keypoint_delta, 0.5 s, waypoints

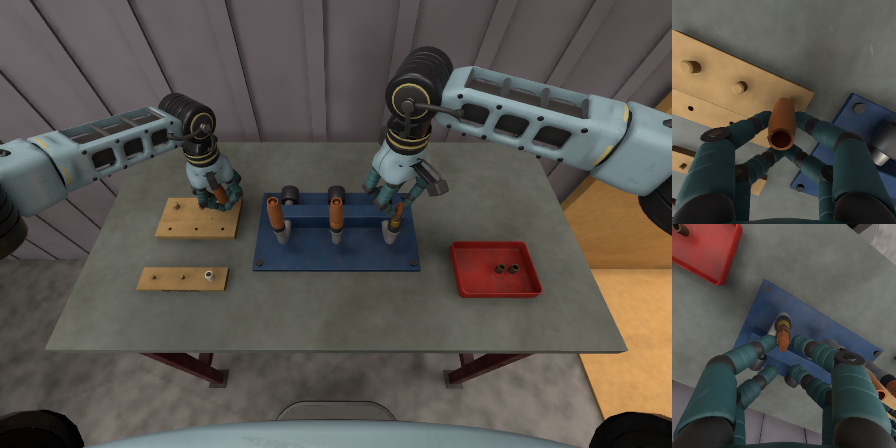R 100 453 348, 0 100 0, -87 0 -50, 14, tips 19 -15 131, 19 15 131, -19 14 131, -19 -15 131. L -251 571 434, -2 100 -1, 92 3 38, 16, tips 19 15 129, 19 -17 131, -19 -4 128, -19 6 128. Base. Head 0 57. Camera 635, 0 84 55, 100 0 0

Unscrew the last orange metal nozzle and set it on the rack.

R496500496485500497515500503t500516493i500477489m500476488r500523489 L500512499486500496514500508t500472484i500544468m500535470r500466471 B500500500
